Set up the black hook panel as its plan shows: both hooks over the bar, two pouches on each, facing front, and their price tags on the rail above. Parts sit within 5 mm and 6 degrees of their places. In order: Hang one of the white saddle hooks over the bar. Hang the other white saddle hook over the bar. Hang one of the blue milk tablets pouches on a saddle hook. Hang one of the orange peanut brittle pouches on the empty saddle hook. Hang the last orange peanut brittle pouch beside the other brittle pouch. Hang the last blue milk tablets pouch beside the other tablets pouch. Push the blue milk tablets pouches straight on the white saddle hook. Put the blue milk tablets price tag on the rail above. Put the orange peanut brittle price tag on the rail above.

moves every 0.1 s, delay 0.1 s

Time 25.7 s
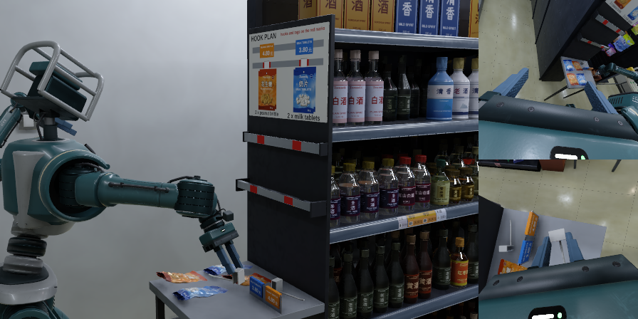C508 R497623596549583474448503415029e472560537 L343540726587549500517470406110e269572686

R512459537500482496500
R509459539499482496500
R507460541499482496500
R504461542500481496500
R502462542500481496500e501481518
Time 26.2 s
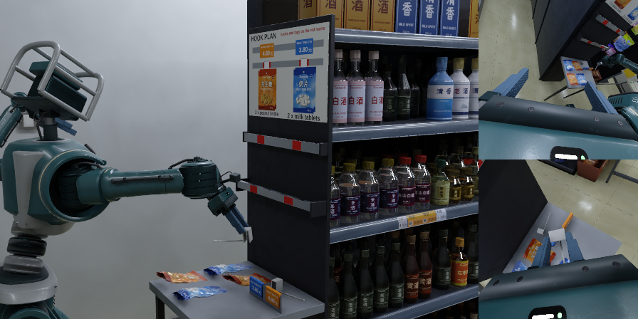C508 R502601617561579492481504402029e474551547 L343540726587549500517470406110e269572686

R501463543500482496500e500480521
R500465545500482496500
R499466546500482496500
R500467547500482496500
R502470548500483496500
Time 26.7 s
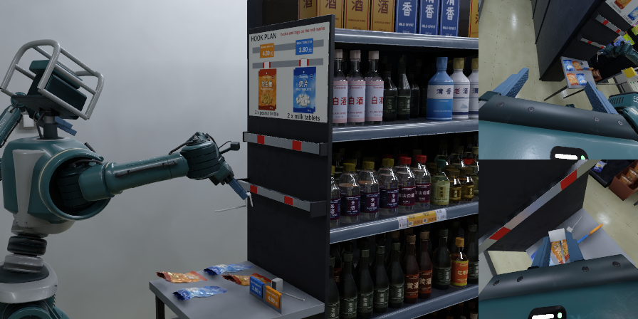C508 R502581642566574514516504401029e473541560 L343540726587549500517470406110e269571686

R506474550500483496500
R508479549500482497500
R509487540500484497500
R508496528501488497500
R505504516501492498500
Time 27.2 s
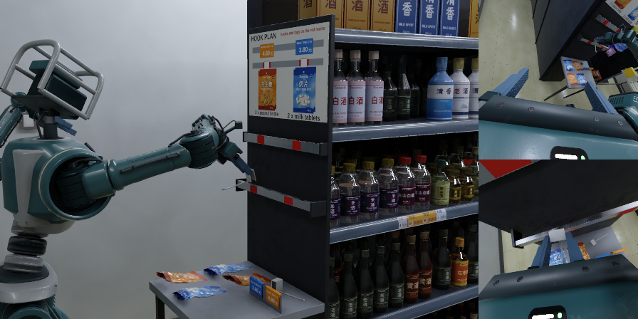C508 R505569667563571533546500411029e471540574 L343540726587549500517470406110e269571686

R503508506500496499500
R501506501
hold
hold
hold
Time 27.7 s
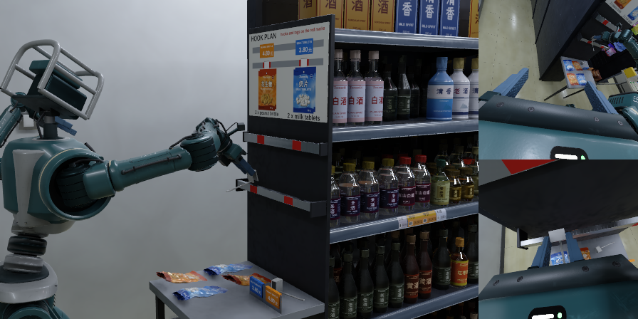C508 R506572669562570537551500414029e472541574 L343540726587549500517470406110e269571686

hold
R502503500500499501500
R503506501e500500500
R502507501
R501505501499500501500
R503503501498500504500
R504501502496500507500
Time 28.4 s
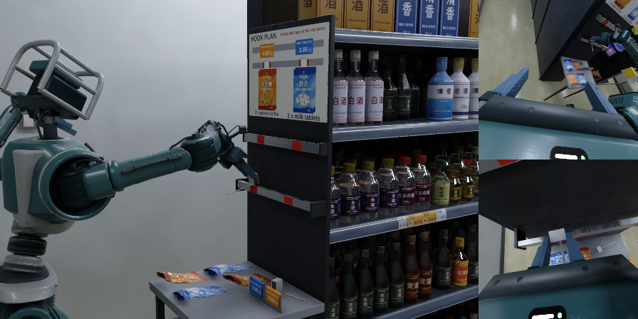C508 R508574670560572536552500414029e471542575 L343540726587549500517470406110e269571686

R504501503494500511500
R503501503492500513500
R502505502493500511500
R501509501496500507500
R500512500
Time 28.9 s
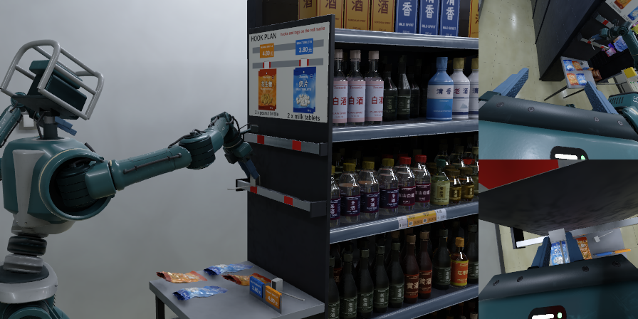C508 R510576671544585527551501414030e469542583 L343540726587549500517470406110e269571686

R499512499
R499511499
R499508500
R500505500499500501500
hold
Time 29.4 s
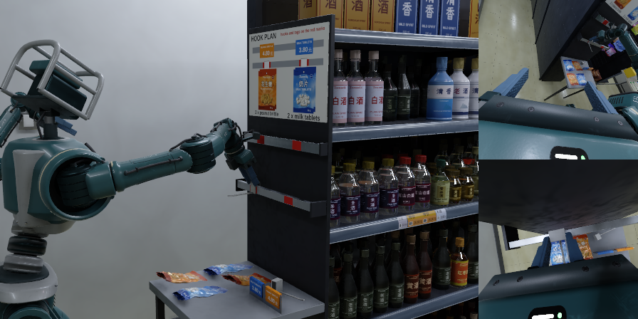C508 R510581671544586527551501414029e470545583 L343540726587549500517470406110e269571686

R499502500
hold
hold
R499500499500500500515
hold
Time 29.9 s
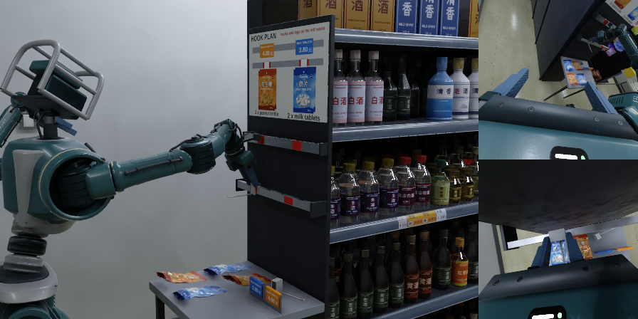C508 R509582671543586526551500414034e470545583 L343540726587549500517470406110e269571686

hold
R501500500
hold
hold
hold
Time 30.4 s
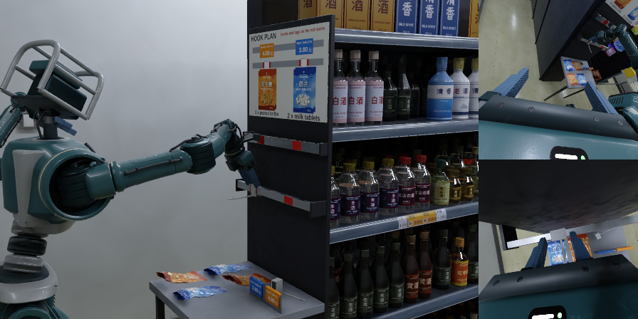C508 R510582671543586526551500414044e470545583 L343540726587549500517470406110e269571686

R496493498500499500497
R493488494500499500491
R493490488500498500500
R493497482500497500500e505495478
R492506472500496500500
R491513462500495500500
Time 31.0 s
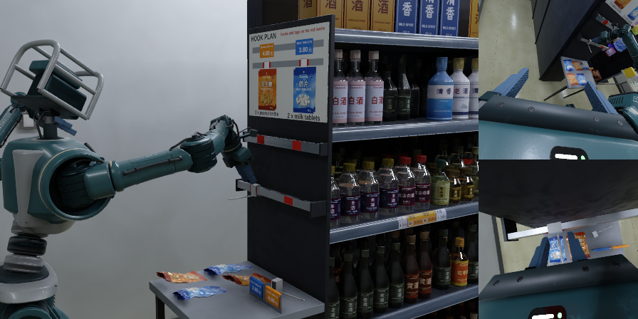C508 R506579664542586528555500416035e472543572 L343540726587549500517470406110e269571686

R494523458500495501500
R499531460500496501500
R504539466499496500500
R508544472499496500500
R512546477500496500500
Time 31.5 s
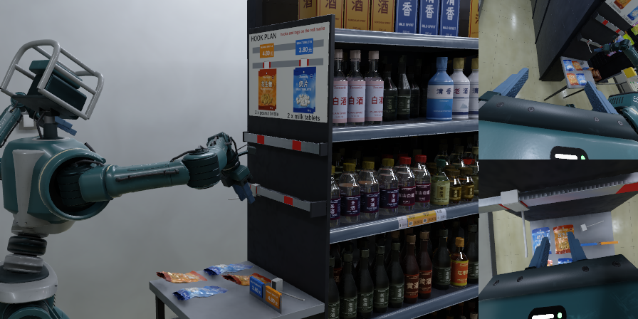C508 R505595644540586531562500421035e474553550 L343540726587548500517470406110e269571686

R515547481500497500500e498518481
R517548485500497500500
R519547487500497500500
R521547488500497500500
R521547489500497500500
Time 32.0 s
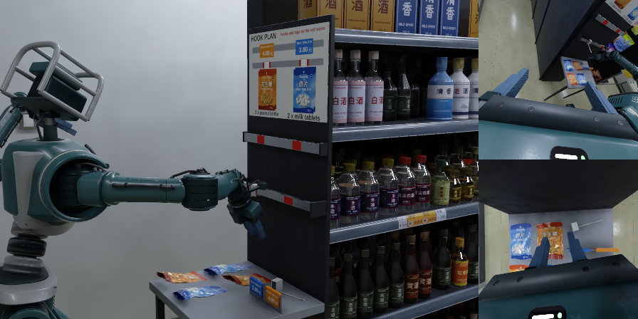C508 R514622634537586534567500425035e473564544 L343540726587549500517470406110e269572686

R520545490500498500500
R519540491500498500500
R514531494500497500500
R510521497e499507505
R507515501500499499500e500504508
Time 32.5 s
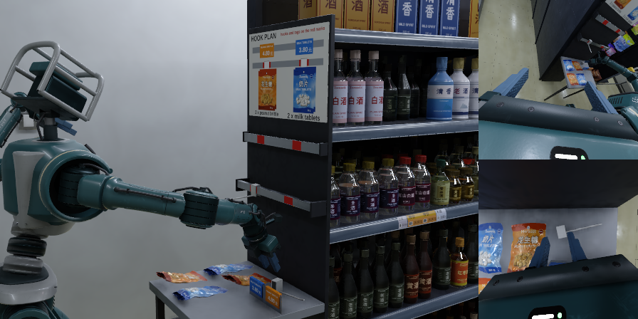C508 R524643630535587536570501429035e473573546 L343540726587549500517470406110e269572686

R505513503
R503508502
R501502501
hold
hold
hold
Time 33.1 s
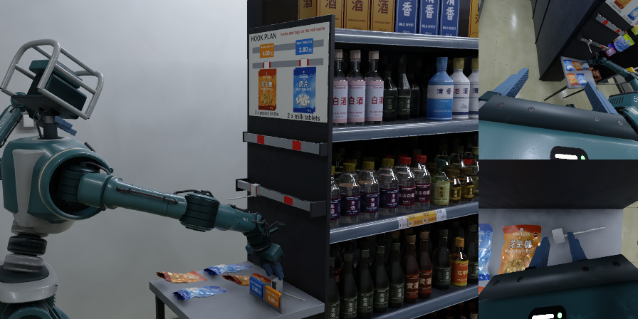C508 R526647631536586536571500429035e473574548 L343540726587549500517470406110e269571686

R502506503
R505513505
R505514505
R504511504
hold
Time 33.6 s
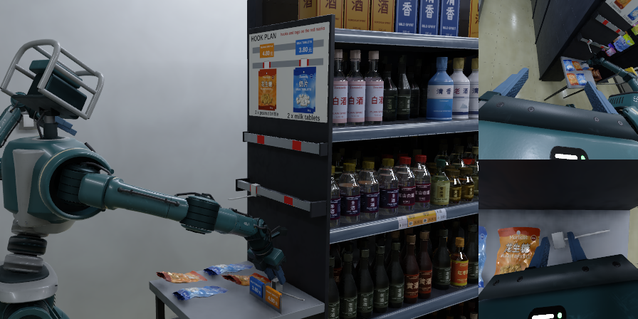C508 R528653633535586536571500429035e473577552 L343540726587549500517470406110e269571686

R500501501
hold
R500500500499499500480
hold
hold
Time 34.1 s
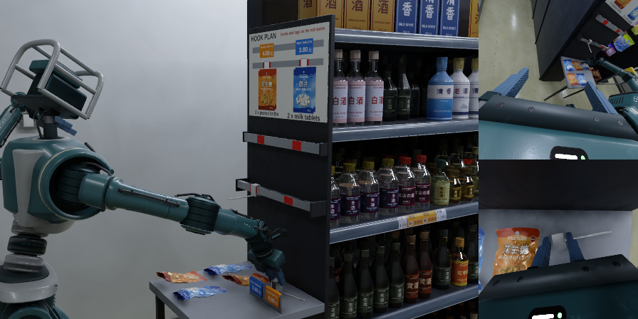C508 R528653633535587535571500430021e473577553 L343540726587549500517470406110e269571686

hold
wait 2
R500493500500502500500
R500485499500505500500
R500481497501509500500
R499481495500513501500
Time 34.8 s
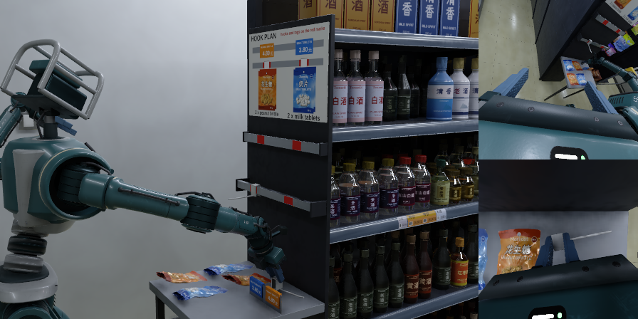C508 R528649633537587533567500426020e473575551 L343540726587549500517470406110e269571686

R498479493500516500500
R495478491500518500500
R493479489500518500500
R492482488500518500500
R490484487500518500500
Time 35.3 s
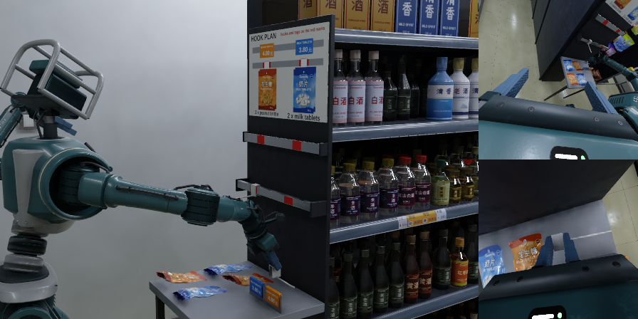C508 R525637628546586521541500409020e474570548 L343540726587549500517470406110e269571686

R488486487500518501500e501492498
R488489486499518501500e501491499
R487491486499518500500
R486494486500518500500
R485496486500518500500
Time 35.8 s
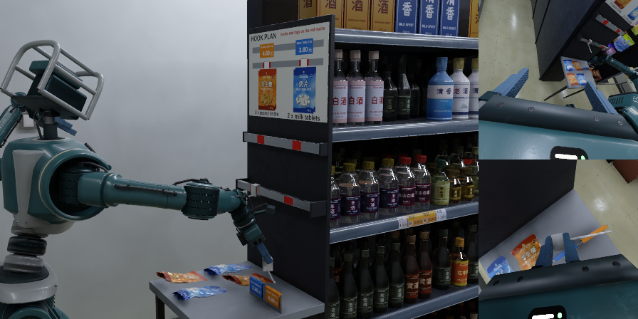C508 R518631620550587504507500400020e474566546 L343540726587549500517470406110e269571686

R484499486500518500500
R484502486500518501500
R485505486500518501500
R485507487499518500500
R484510488499518500500
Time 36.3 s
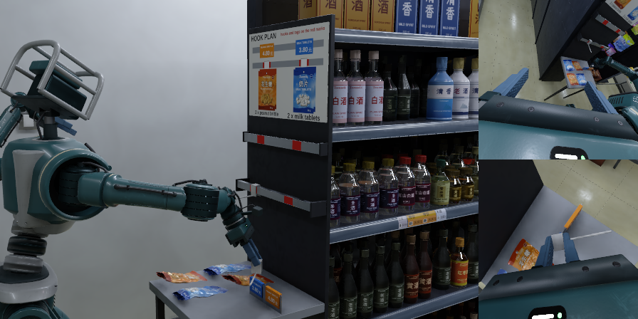C508 R510631612548587487472501404020e474568546 L343540726587549500517470406110e269571686

R485513488500518500500
R486515489500518500500
R487518490500518501500
R489520491500518501500
R491522492500517500500
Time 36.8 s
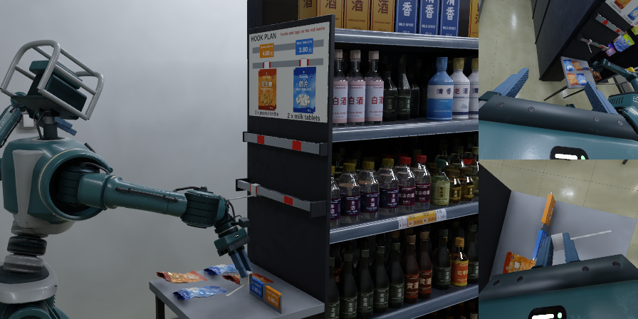C508 R502640606540587471441500419020e473574549 L343540726587549500517470406110e269571686

R493522494500516500500
R495521496500514500500
R497520498500510500500
R499517499500505500500
R500510500
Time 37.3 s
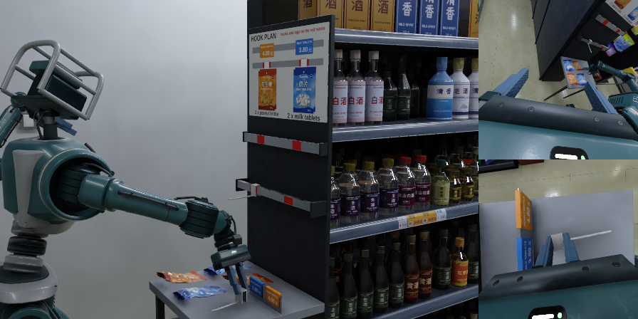C508 R499651604531587462422500437020e472581553 L343540726587549500517470406110e269571686

hold
R500500500500500500500
hold
R500500500500500500515
hold
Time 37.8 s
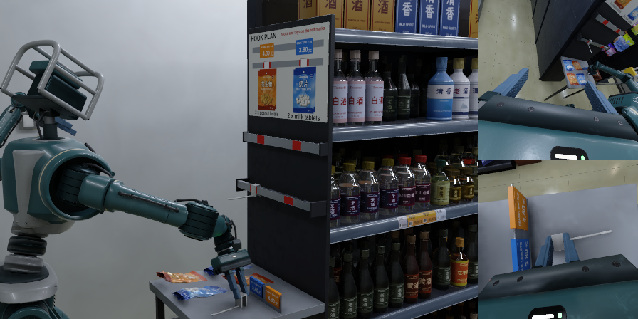C508 R499653604531587462422500437025e472581553 L343540726587549500517470406110e269572686

hold
hold
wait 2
R497492503e502493503
R495485507500499500507
R496487506500496500500
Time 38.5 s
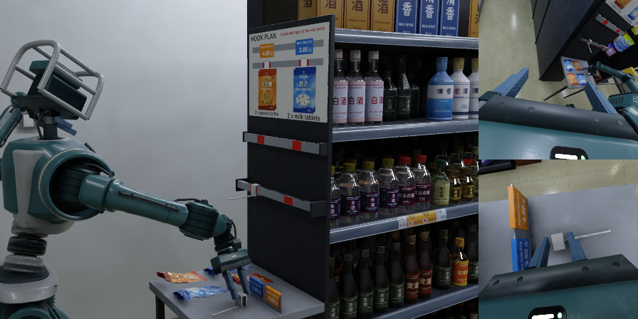C508 R498651605532587462422501437036e473579554 L343540726587549500517470406110e269571686

R498493503500491500506
R499496501500487499500
R499496501500484499500
R499496500500482499500
R499496499500482499500
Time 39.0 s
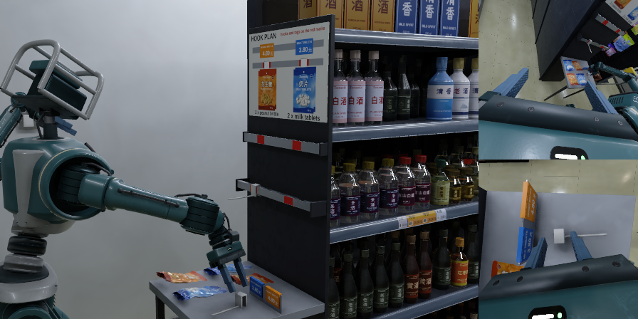C508 R497647606540586470438501421046e473576549 L343540726587549500517470406110e269571686

R498496498500482500500
R498496497500482500500
R498497496500482499500
R498497496500482499500
R498497497500482499500
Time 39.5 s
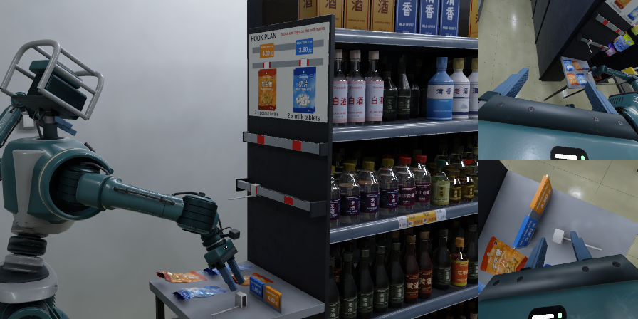C508 R496645604549586486470502405046e471573539 L343540726587549500517470406110e269571686

R498497497500482499500
R498498497500484500500
R498498497500486500500
R498499497500486499500
R498499497500485499500
